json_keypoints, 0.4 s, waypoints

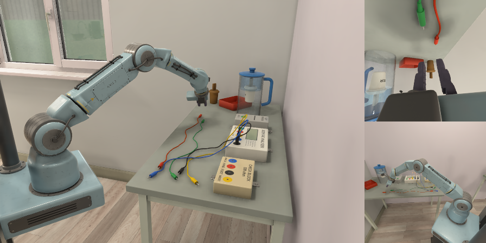R 804 164 873, 49 38 -79, -70 71 -10, 21. Base. Camera -16 -880 1268, 51 78 -35, 84 -55 0
{"arm": {"points": [744.8, 118.7, 967.6, 818.0, 149.3, 875.3, 789.2, 178.3, 871.2]}, "base": [0.0, 0.0, 0.000]}

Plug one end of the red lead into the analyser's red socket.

{"arm": {"points": [755.2, 156.0, 885.4, 834.8, 192.9, 801.0, 809.1, 225.0, 800.8]}, "base": [0.2, 0.1, 0.000]}
